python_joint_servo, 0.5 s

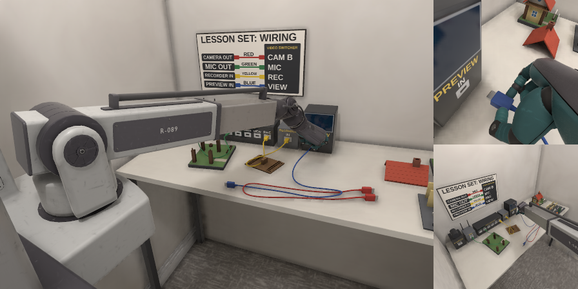R joints 13 78 230 -26 -46 85, 849 -220 66, 40 19 -90, 25 -96 -9, 1, tips 20 32 104, 18 63 105, 7 33 70, -8 28 64, -17 31 56. Torso joints 713. Base. Camera -205 -535 596, 73 53 -43, 56 -83 -8
arm.servo_j([0.224, 1.366, 0.230, -0.452, -0.797, 1.489])
arm.gripper.move(0.001)
arm.move_thumb(0.020, 0.032, 0.104)
arm.move_index(0.018, 0.063, 0.105)
arm.move_middle(0.007, 0.033, 0.070)
arm.move_ring(-0.008, 0.028, 0.064)
arm.move_little(-0.017, 0.031, 0.056)
torso.move(0.713)
base.move(0.000, 0.000, 0.000)

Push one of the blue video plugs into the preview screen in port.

arm.servo_j([0.214, 1.335, 0.261, -0.469, -0.763, 1.527])
arm.gripper.move(0.000)
arm.move_thumb(0.020, 0.039, 0.101)
arm.move_index(0.020, 0.056, 0.101)
arm.move_ring(-0.009, 0.029, 0.062)
arm.move_little(-0.016, 0.031, 0.056)
